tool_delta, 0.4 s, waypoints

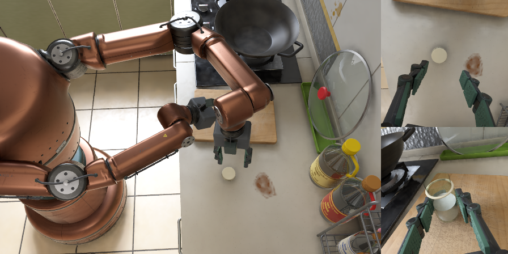R 157 1005 639, 81 41 41, 46 0 -89, 45. L 130 943 409, 12 99 -7, 97 -13 -19, 67. Camera 1071, 0 87 49, 100 0 0

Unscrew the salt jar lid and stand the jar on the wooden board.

R489499508502500499491 L500501494499500500500
